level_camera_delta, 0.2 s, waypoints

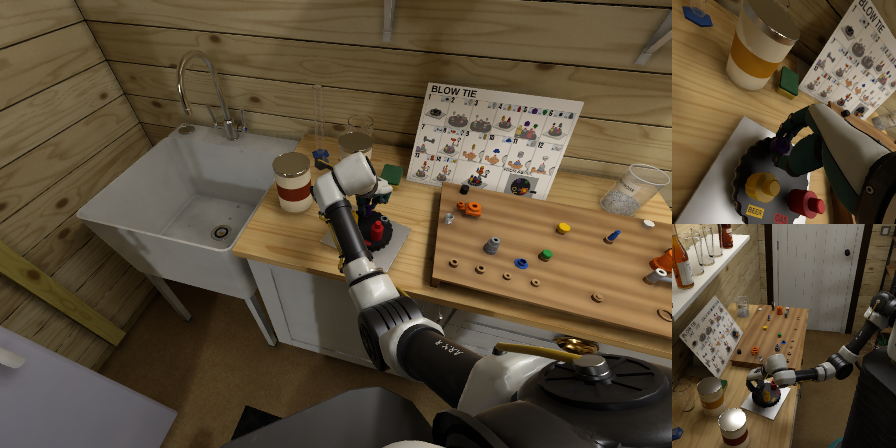R 84 577 574, -1 100 0, 55 0 83, 22, tips 15 28 124, 24 65 125, 6 65 125, -10 42 56, -22 42 51. Base. Head -21 48. Camera 1548, 0 75 67, 100 0 0

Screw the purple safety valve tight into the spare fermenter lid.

R501500500500489498503t500498500i500503500m500503500r500499501l501499501 B500500500
